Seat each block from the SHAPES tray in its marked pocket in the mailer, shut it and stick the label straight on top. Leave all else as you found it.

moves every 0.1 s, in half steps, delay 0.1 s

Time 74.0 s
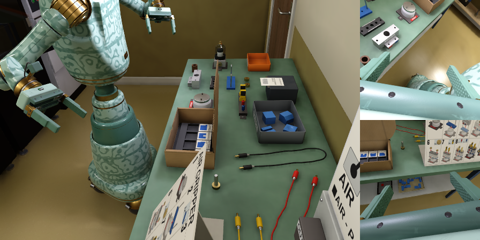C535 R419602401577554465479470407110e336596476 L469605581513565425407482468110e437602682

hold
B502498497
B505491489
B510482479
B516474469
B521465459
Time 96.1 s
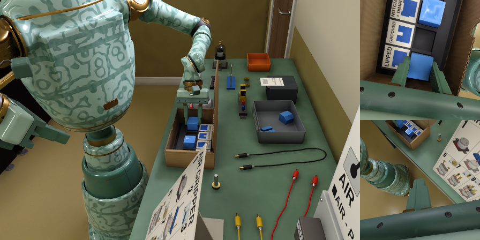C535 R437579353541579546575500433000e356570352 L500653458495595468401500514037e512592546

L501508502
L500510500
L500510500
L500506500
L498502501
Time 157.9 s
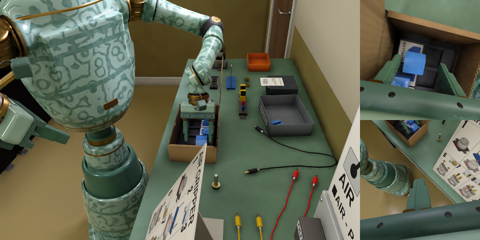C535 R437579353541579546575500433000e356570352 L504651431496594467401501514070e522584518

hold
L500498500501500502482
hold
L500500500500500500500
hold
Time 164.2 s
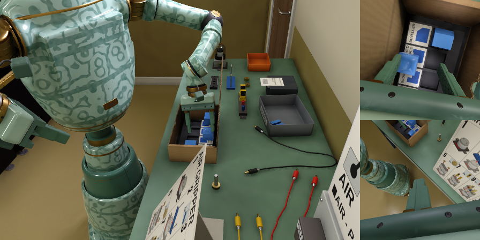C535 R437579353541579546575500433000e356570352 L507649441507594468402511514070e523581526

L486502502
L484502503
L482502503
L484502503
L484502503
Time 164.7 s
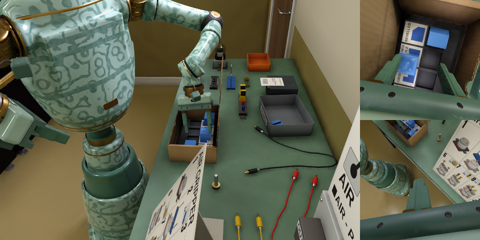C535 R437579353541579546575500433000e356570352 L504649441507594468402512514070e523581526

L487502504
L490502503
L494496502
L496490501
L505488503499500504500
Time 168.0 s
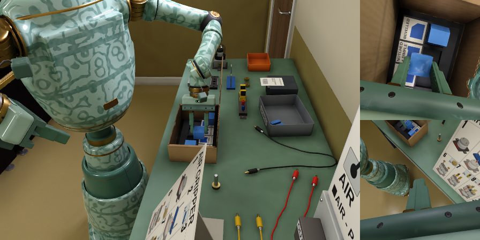C535 R437579353541579546575500433000e356570352 L505650442496594467401500514037e522582529

L472498490
L472500490
L477500493
L489500497
hold
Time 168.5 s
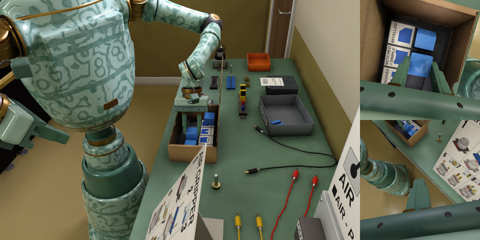C535 R437579353541579546575500433000e356570352 L499650440496594468401500514037e522583525

hold
hold
L500504500
L500508500
L500510500
L501510502
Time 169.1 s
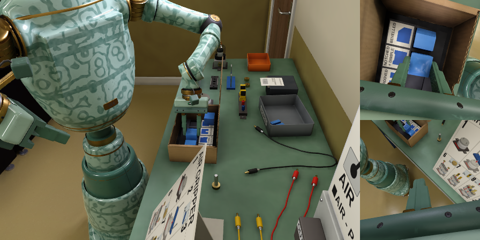C535 R437579353541579546575500433000e356570352 L499651440496595468401500514037e522584525

L498508501
L498508501
L498508501
L500508500
L501508502
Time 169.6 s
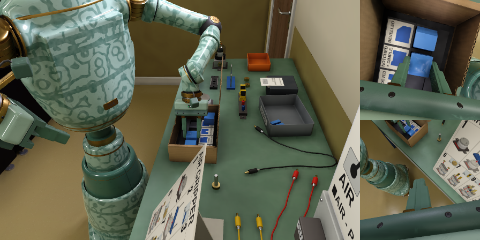C535 R437579353541579546575500433000e356570352 L498654440496594467401500514037e521585525

L501508502
L500498500
hold
L500500500
hold
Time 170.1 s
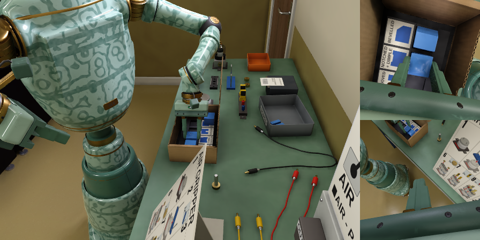C535 R437579353541579546575500433000e356570352 L499654440496595468401500514037e521586525

hold
hold
L499500502500500500517
hold
hold
L500498500
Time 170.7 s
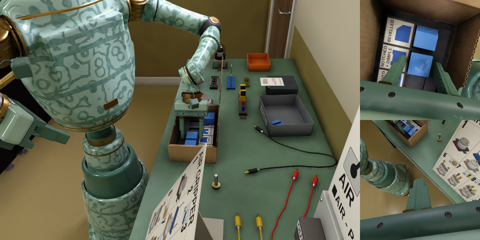C535 R437579353541579546575500433000e356570352 L499654440496594467401500514054e521586525

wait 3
L500486500
L500466500
L502456506
L507456515501500498500
L513470529501500496500
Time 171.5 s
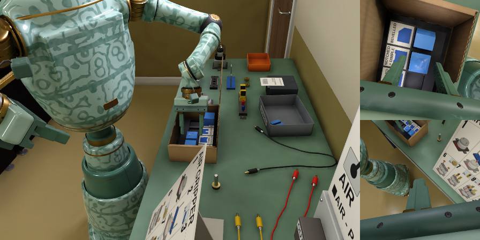C535 R437579353541579546575500433000e356570352 L499649440496594467401501514054e522583526

L520488544501500491500
L525502553501500489500
L525506553501500491507
L521504548500500494500
L519504542501500496506
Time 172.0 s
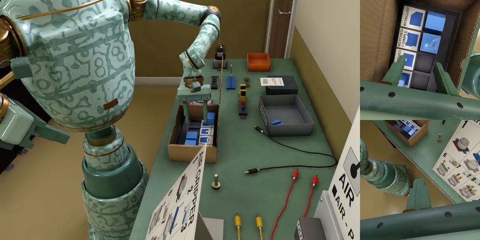C535 R437579353541579546575500433000e356570352 L504645452503595468401507514061e522578537

L516504539
L516504537499500498503
L514504531499500498500
L510508524
L505510515
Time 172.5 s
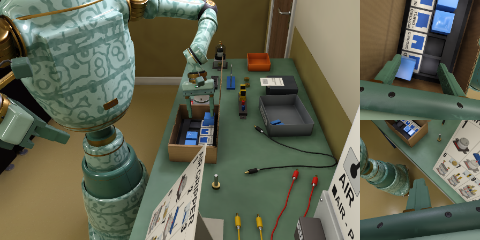C535 R437579353541579546575500433000e356570352 L509646462505595468401510514070e519575547

L502508508
L501506502499500498500
L500504500
L498502501
L496502501
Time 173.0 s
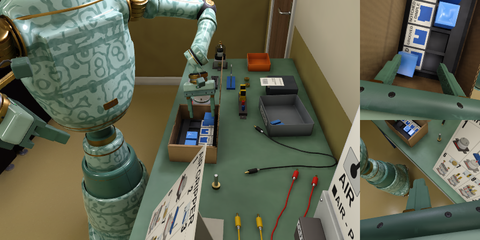C535 R437579353541579546575500433000e356570352 L509649464506595468402511514070e518575549

L492502500
L488502502
L484502503
L484502503
L484502503
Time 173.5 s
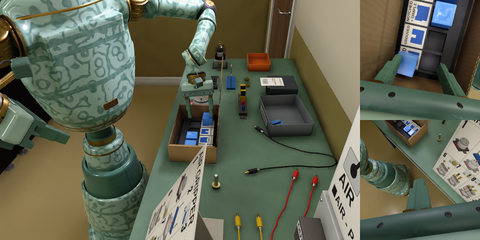C535 R437579353541579546575500433000e356570352 L507649464507594468402511514070e518575549

L486502502
L489502504
L490502503
L494498502
L496492501
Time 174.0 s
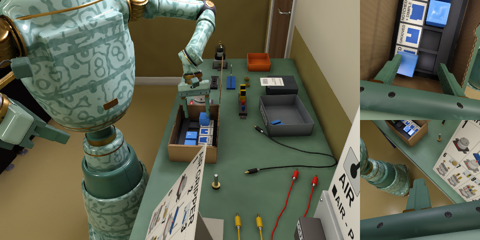C535 R437579353541579546575500433000e356570352 L505649464507594468402512514070e518576549

L502490501502500506500
L513490502501500510500
L518492505500500515500
L520492504498500515500
L515494502500500513500
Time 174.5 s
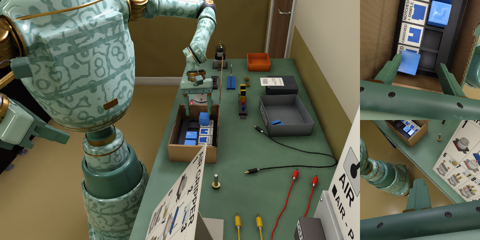C535 R437579353541579546575500433000e356570352 L506647465500595469401505514070e518574550

hold
hold
hold
L498510501
L498522501
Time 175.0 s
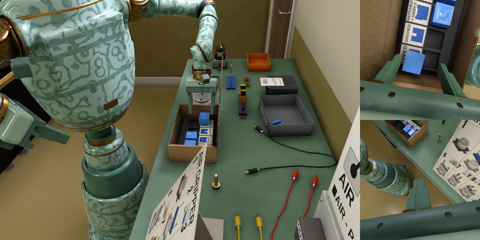C535 R437579353541579546575500433000e356570352 L508646465495595468401499514070e518573551

L500528500500498500500
L500524500
L498514501
hold
L500500500
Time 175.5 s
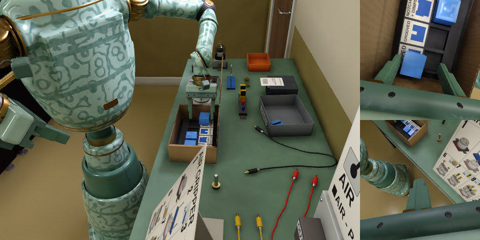C535 R437579353541579546575500433000e356570352 L508652465495595469401499513070e518575550

L500500500500500500482
hold
hold
hold
L501500502500500500477
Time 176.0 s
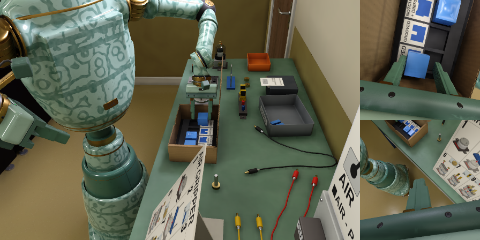C535 R437579353541579546575500433000e356570352 L508652465495595469401499513052e518575550

hold
hold
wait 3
L498498501
L496490499
L493482498
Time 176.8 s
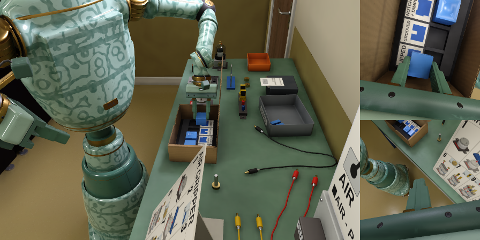C535 R437579353541579546575500433000e356570352 L508652465495595469401499513037e518575550

L485486498
L476494497
L470500497
L472500496498500501500e502502493
L483500499
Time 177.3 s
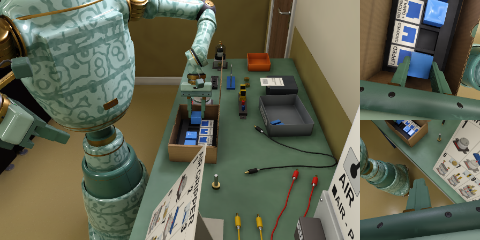C535 R437579353541579546575500433000e356570352 L503650464495595468401499513037e518576549

hold
hold
hold
L498502501
L497506503
L497510503
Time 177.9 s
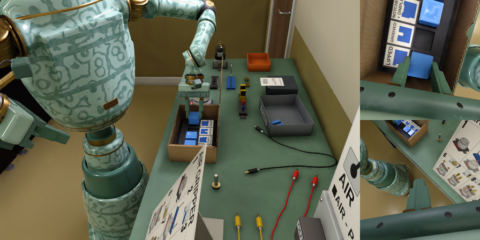C535 R437579353541579546575500433000e356570352 L501650464495595468401499513037e518575549

L497510503
L499508502
L500508500
L500498500
hold
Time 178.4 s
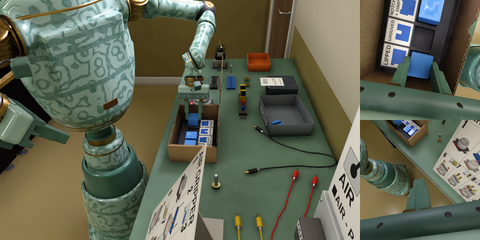C535 R437579353541579546575500433000e356570352 L501652465495595468401499513037e518576549

hold
hold
hold
hold
hold
L502498499
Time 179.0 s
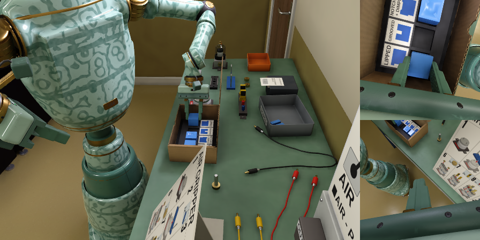C535 R437579353541579546575500433000e356570352 L501652465495595468401499513037e518576549

hold
L502502499
L500506500
L498508501
L499510502
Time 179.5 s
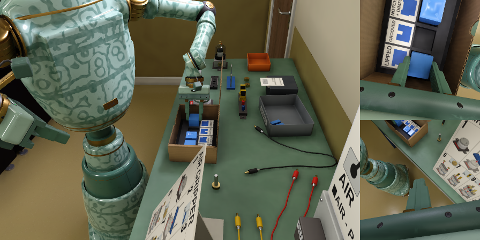C535 R437579353541579546575500433000e356570352 L501653464495595468401499513037e518577548

L501510502
L500508500
L500508500
L500498500
hold
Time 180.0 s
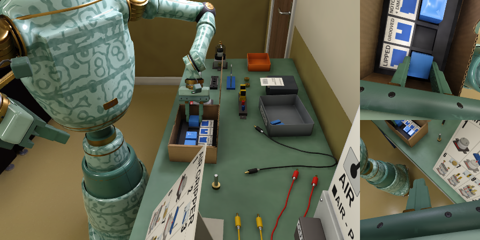C535 R437579353541579546575500433000e356570352 L501654465495595468401499513037e518577548

hold
hold
hold
hold
L500500500500500500517
hold
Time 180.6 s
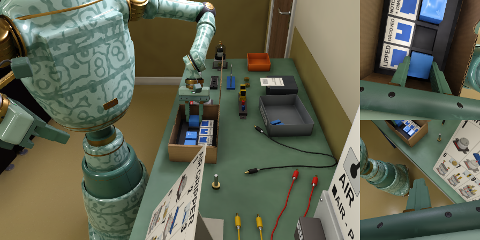C535 R437579353541579546575500433000e356570352 L501654464495595468401499513037e518577548

hold
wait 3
L498494501
L499464502
L501432504
L504408511
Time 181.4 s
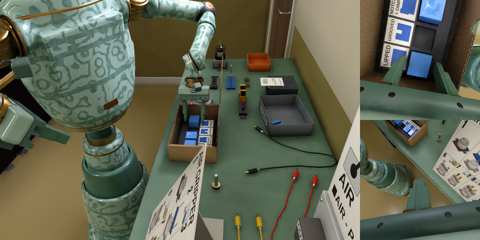C535 R437579353541579546575500433000e356570352 L501651464495595468401499513054e518576549

L507404523502498499495
L514420552502494499500
L520444580500492500495
L529458594498490501500
L536464596500488500493
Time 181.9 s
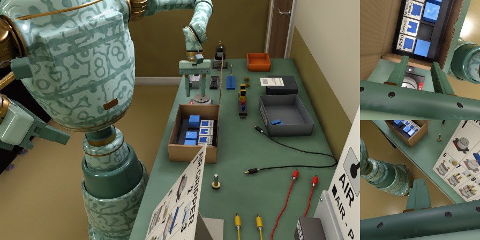C535 R437579353541579546575500433000e356570352 L504630475497595468400500509044e513563563

L550462587500486500500
L563458577500484500493
L576456562500484500500e449472539
L584460549500484500492
L596472525500482500500
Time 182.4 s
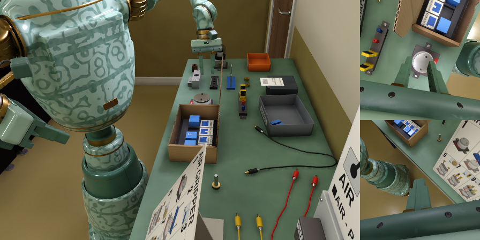C535 R437579353541579546575500433000e356570352 L519619497502594467400500496030e495549581

L605486501500480500493
L602504473500480500500
L594518452499482498495
L585526436499486498500
L576530426499488498500
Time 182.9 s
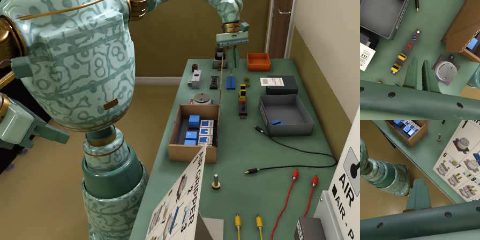C535 R437579353541579546575500433000e356570352 L545617495507594467402499479010e504553574

L566532415499488498500
L556534410499490496497e555536414
L548534406499492496500
L548532404499494496495
L545534402499494498500
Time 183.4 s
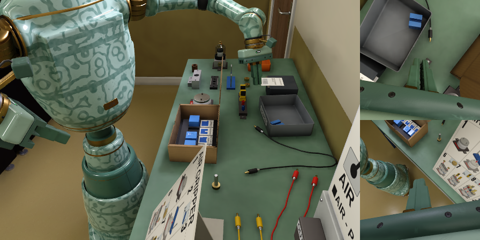C535 R437579353541579546575500433000e356570352 L562625474510594467405500470004e519564553

L542534405501494498500
L537540415501494498500
L531550432499494498500
L518558457
L506560479
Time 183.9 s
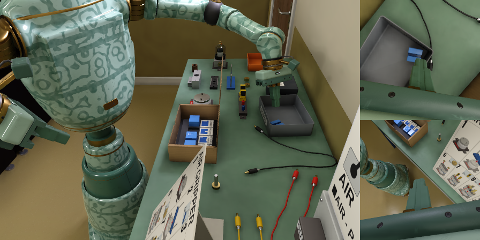C535 R437579353541579546575500433000e356570352 L574636451511594467406499465000e525572527

L500558494
L498552499
L498532499
hold
L498500501
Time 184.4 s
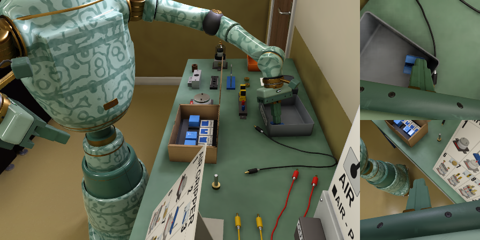C535 R437579353541579546575500433000e356570352 L575649449512594467406500465000e524579521

hold
L500500500
L502504501
L503508503500498500500
L501510504
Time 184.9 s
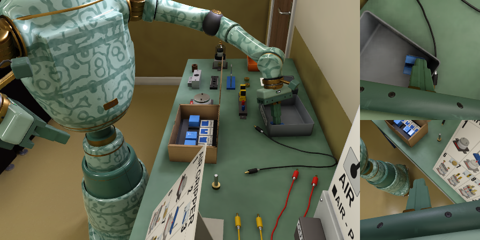C535 R437579353541579546575500433000e356570352 L575650449513594467406500465000e524579521

L501508502
L500508500
L500500500
hold
hold
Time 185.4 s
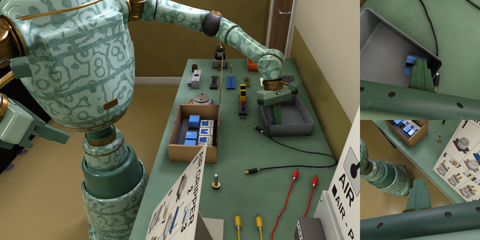C535 R437579353541579546575500433000e356570352 L575651449513594467407500464000e524580520

hold
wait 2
L506500505
L511500509
L518500511
L522500512
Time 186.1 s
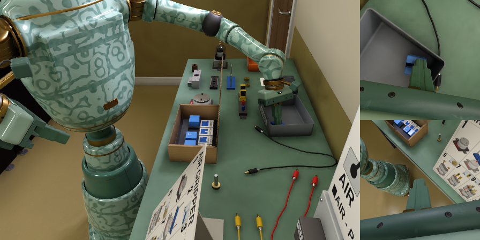C535 R437579353541579546575500433000e356570352 L576651450513594467407500464000e524580520

L525500513
L523500514
L515492508
L506482505
L501470504
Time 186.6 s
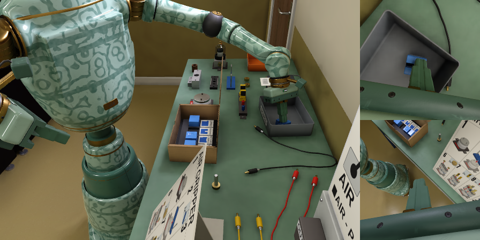C535 R437579353541579546575500433000e356570352 L582651453513594467407500464000e524580518

L500466508500500500540
L503474510500500500540
L502486508500500500540
L502494506500500500521
L501498504
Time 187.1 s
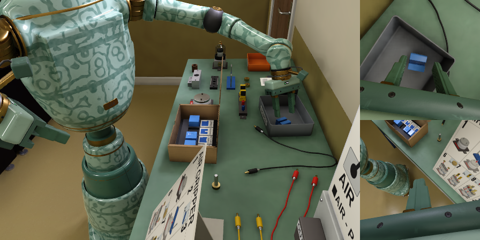C535 R437579353541579546575500433000e356570352 L582644455513594467407500464050e525576521

hold
hold
hold
hold
L500516500500498500494
L500534500
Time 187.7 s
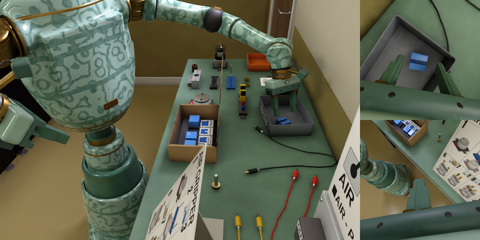C535 R437579353541579546575500433000e356570352 L583644455513594467407500464060e525576522

L500540500
L500536500
L498530501
L498526501
L501516502
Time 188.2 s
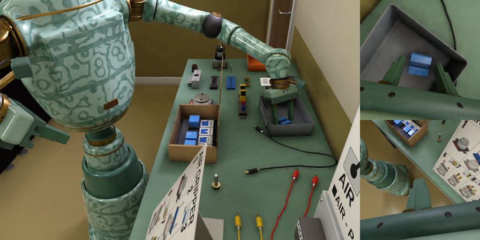C535 R437579353541579546575500433000e356570352 L583654455513594467407500463054e523581518

hold
L500498500
L498498501499500498475
hold
hold
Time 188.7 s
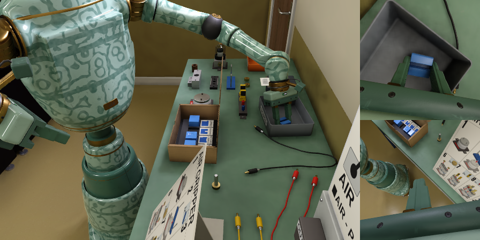C535 R437579353541579546575500433000e356570352 L583656455514594467407501463037e523582518

L500498500
L500492500
L500464500
L501430502
L497406503
L491402511501502502500
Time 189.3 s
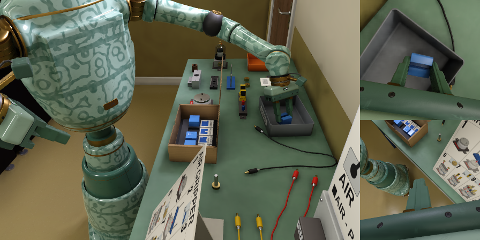C535 R437579353541579546575500433000e356570352 L583648455514593467407501463037e524578521

L471420536501506502500
L450446561499512502500
L436468578498514501500
L432480584501516502500
L428486587501516502500
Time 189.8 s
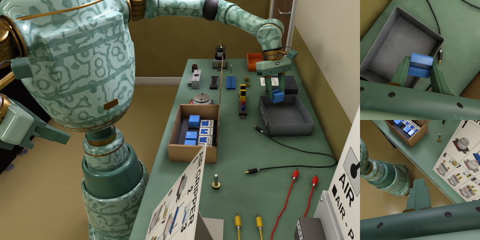C535 R437579353541579546575500434000e356570352 L574630466512593466405501469037e523568541

L428488585501516502500
L425486582501516502500
L422484579499516502500
L418482573499518504500
L414480566501518504500
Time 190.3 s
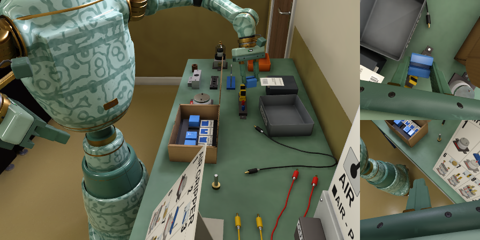C535 R437579353541579546575500433000e356570352 L555626488508593465401502483037e511560565

L408480555501518502500
L400482543501518502500
L395488520501516502500
L394500495501516502500e471486521
L402510467501514502500
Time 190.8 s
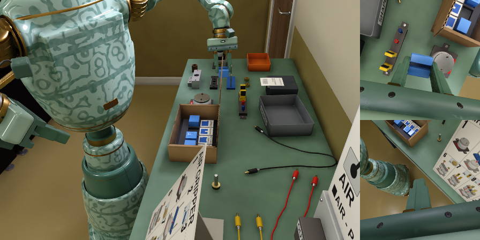C535 R437579353541579546575500433000e356570352 L530621500502593465400501498037e496548580

L413516443499512502500
L426520424499508502500
L439518412500506500500
L454514403500506500500
L465514400500506500500
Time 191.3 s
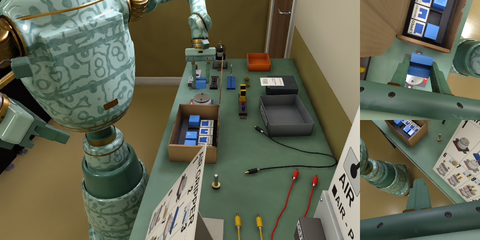C535 R437579353541579546575500433000e356570352 L508626484497594465400500508037e505555573

L473514398
L475514397498504499500e553554394
L479526410
L484542428
L489558457500502500500
